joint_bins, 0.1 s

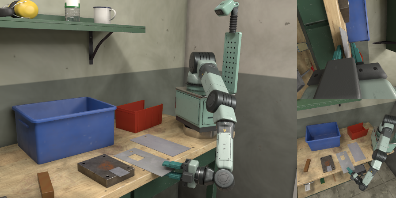R joints -73 107 -18 38 -53 97 53, 378 327 4, 69 -72 0, 0 0 100, 30. Camera 863 1242 505, -39 -89 -21, -92 40 2

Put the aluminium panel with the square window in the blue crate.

128 128 128 127 128 128 128 80
